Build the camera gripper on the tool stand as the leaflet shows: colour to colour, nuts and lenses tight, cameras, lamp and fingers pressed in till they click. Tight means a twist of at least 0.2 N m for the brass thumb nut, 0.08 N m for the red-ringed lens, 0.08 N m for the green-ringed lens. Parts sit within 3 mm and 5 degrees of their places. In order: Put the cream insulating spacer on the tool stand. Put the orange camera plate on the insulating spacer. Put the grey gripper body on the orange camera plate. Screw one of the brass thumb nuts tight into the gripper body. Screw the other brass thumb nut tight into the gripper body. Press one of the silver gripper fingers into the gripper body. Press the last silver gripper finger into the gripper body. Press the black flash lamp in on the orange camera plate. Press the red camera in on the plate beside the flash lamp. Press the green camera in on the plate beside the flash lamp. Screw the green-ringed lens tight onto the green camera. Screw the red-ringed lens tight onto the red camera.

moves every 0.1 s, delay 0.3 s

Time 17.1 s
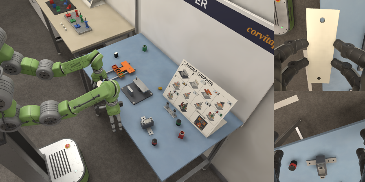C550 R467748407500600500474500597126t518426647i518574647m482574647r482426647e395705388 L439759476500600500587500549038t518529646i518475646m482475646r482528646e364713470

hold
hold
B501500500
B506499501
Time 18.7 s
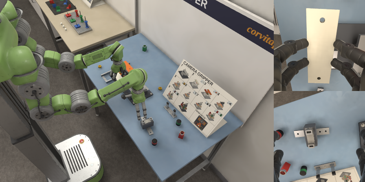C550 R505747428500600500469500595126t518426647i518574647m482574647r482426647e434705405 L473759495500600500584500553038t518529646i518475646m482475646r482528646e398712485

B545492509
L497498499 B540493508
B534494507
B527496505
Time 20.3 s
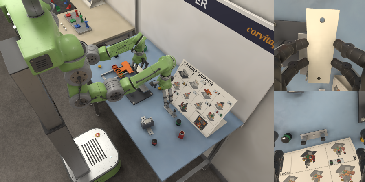C550 R537747448500600500464500593126t518426647i518574647m482574647r482426647e467705422 L502759514500600500582500558038t518529646i518475646m482475646r482528646e428712500

L498500495
L499501490
L501504480500501500500
L501506472
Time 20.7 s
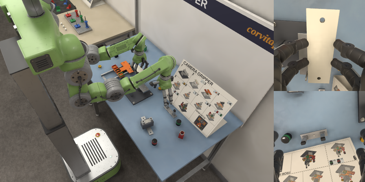C550 R537747448500600500464500593126t518426647i518574647m482574647r482426647e467705422 L502759514500600500582500558038t518529646i518475646m482475646r482528646e428712500

L501508469500501500500
L500510471499501500500
L499511480
L499509492i500533486
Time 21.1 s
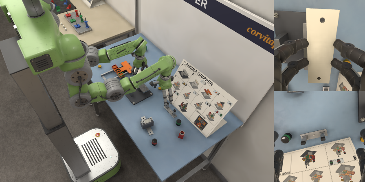C550 R537747449500600500464500593126t518426647i518574647m482574647r482426647e467705422 L503761504500600500582500557038t518529646i518475646m482475646r482528646e427714497

L499504498500500499500
L499500500
hold
hold
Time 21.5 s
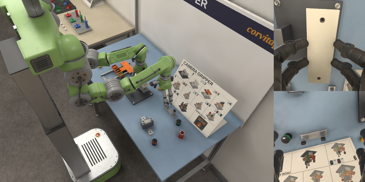C550 R537747448500600500464500593126t518426647i518574647m482574647r482426647e467705422 L504766497500600499583500556038t518529646i518475646m482475646r482528646e427716494

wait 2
L499500501
L499501501499500500500
L498502501
L498504500
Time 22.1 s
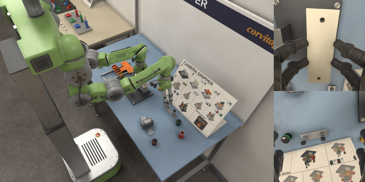C550 R537747448500600500464500593126t518426647i518574647m482574647r482426647e467705422 L504766497501600500583500556038t518529646i518475646m482475646r482528646e427716494

L499505500
L499504500
L498504500
L498505500
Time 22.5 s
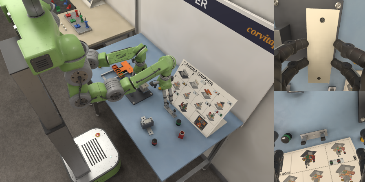C550 R537747448500600500464500593126t518426647i518574647m482574647r482426647e467705422 L504768497500600499583500556038t518529646i518475646m482475646r482528646e427717494

L499505500
L499505500
L498505500
L498505500
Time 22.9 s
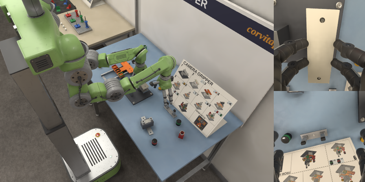C550 R537747448500600500464500593126t518426647i518574647m482574647r482426647e467705422 L504770497500600499583500556038t518529646i518475646m482475646r482528646e427717494

L498505500
L499505501
L499504501
L498504500500500499500
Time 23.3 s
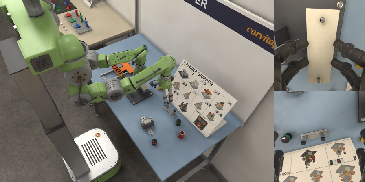C550 R537747448500600500464500593126t518426647i518574647m482574647r482426647e467705422 L504773497500600499583500556038t518529646i518475646m482475646r482528646e426718494

L498505500
L498505500
L499504500
L499502500
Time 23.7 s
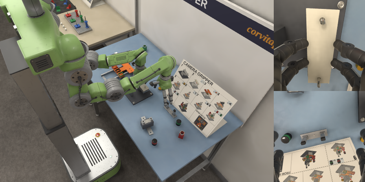C550 R537747448500600500464500593126t518426647i518574647m482574647r482426647e467705422 L504775497501600499583500556038t518529646i518475646m482475646r482528646e426719494

hold
hold
L498500500t500488497i500519494m500520494r500477493
L498499500t500499500i500502500m500502500r500498500
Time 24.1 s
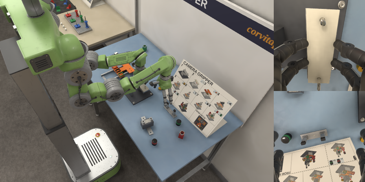C550 R537747448500600500464500593126t518426647i518574647m482574647r482426647e467705422 L504776497501600499583500556038t518529645i518475646m482475646r482528646e426719494

L498498500t500501500i500499500m500499500r500501500
L499497500t500501500i500499500m500499500r500501500
L499493500t500501500i500499500m500499500r500501500
L498488502t500502500i500498500m500498500r500502500
L491485511t500509500i500489500m500489500r500508500
L484486521t500514500i500483500m500484500r500513500
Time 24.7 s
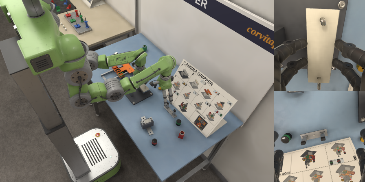C550 R537747448500600500464500593126t518426647i518574647m482574647r482426647e467705422 L504776497501600499583500556042t518531646i518473646m482472646r482530646e426719494

L477491533500501501500t500517500i500480500m500481500r500517500
L472498541t500514500i500483500m500484500r500516500
L470502544t500508500
L470504544r500505500
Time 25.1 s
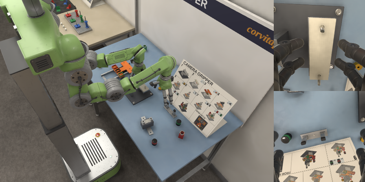C550 R537747448500600500464500593126t518426647i518574647m482574647r482426647e467705422 L501770501502600499583499556060t518540646i518464646m482463647r482537646e423719495

L470505543m500498500
L471505543501501501500
L470505543
L471506542
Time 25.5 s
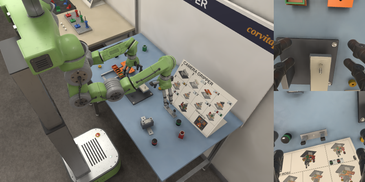C550 R537747449500600500464500593126t518426647i518574647m482574647r482426647e467705422 L489771519501600498583500555089t518553646i518448646m482448647r482552647e414721501

L474508537
L479510530
L487510518
L494509508
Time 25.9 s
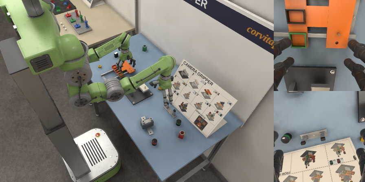C550 R537747448500600500464500593126t518426647i518574647m482574647r482426647e467705422 L475774540500600499584500554090t518553646i518447646m482448647r482553647e406723506

L498505502
L499501500501500500500
hold
hold
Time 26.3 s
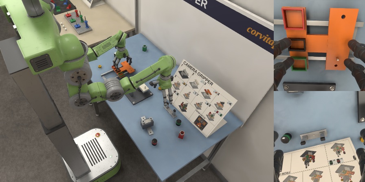C550 R537747449500600500464500593126t518426647i518574647m482574647r482426647e467705422 L470778547500600499584501554090t518553646i518447646m482448647r482553647e405724507

Lm500499500r500501500
Lt500508500i500492500m500492500r500508500
Lt500522497i500475496m500475496r500525496
L499500499t500537489i500462489m500461488r500539488
Lt500537483i500461484m500460483r500539483
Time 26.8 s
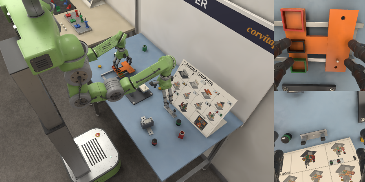C550 R537747449500600500464500593126t518426647i518574647m482574647r482426647e467705422 L470778547500600500584500554090t518553646i518447646m482447647r482553647e405724507

Lt500525484i500473485m500473485r500526485
hold
Lt500509493
Lt500506494
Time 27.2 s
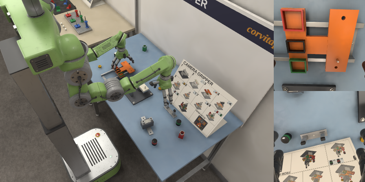C550 R537747449500600500464500593126t518426647i518574647m482574647r482426647e467705422 L470778547500600500584500554126t518593634i518405635m482405634r482594635e405724507

Lt500502497
L499500500t500497501i500503502m500503502r500497502
L499504500t500492507i500510506m500510506r500490506
L499508500t500488511i500513508m500513508r500487509
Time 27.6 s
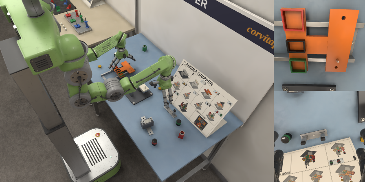C550 R537747449500600500464500593126t518426647i518574647m482574647r482426647e467705422 L470778547500600500584500554126t518601628i518398629m482398629r482601630e405724507

L499511499t500488510i500512508m500511507r500488508
L499512499t500487509i500511508m500510507r500490507
L499512499t500487508i500512508m500511507r500489507
L499510500t500489507i500514508m500514508r500486507
